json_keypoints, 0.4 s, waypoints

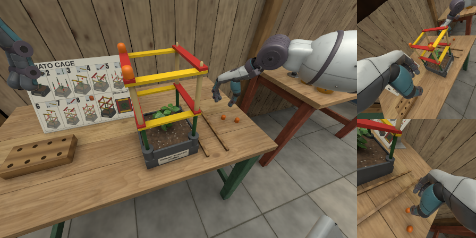R 578 -500 121, -4 -1 -100, 98 18 -4, 43, tips 21 26 153, 34 89 155, 9 89 155. L 519 77 395, 0 0 -100, -71 70 0, 42, tips 21 -27 153, 33 -89 154, 9 -89 154. Base. Head -32 43. Camera 247 -44 494, 62 -39 -68, -53 -85 0
{"right": {"points": [582.9, -498.7, 241.0, 547.1, -505.5, 122.5, 608.6, -494.3, 119.8], "thumb": [20.8, 26.4, 153.4], "index": [34.0, 89.4, 154.9], "middle": [9.2, 89.4, 154.7]}, "left": {"points": [519.4, 77.2, 514.5, 497.4, 98.7, 394.5, 541.2, 55.3, 394.6], "thumb": [21.1, -26.9, 153.4], "index": [33.4, -89.1, 154.3], "middle": [8.6, -88.9, 154.1]}, "base": [0.0, 0.0, 0.000], "head": [-0.563, 0.754]}

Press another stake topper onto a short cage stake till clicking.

{"right": {"points": [574.8, -519.8, 194.0, 539.9, -525.6, 75.2, 601.5, -516.7, 72.9], "thumb": [20.9, 26.5, 153.4], "index": [34.0, 89.6, 154.9], "middle": [9.1, 88.6, 154.6]}, "left": {"points": [519.4, 77.0, 514.7, 497.3, 99.1, 394.7, 541.5, 54.8, 394.7], "thumb": [21.3, -26.7, 153.3]}, "base": [0.1, -0.1, -0.001], "head": [-0.561, 0.753]}
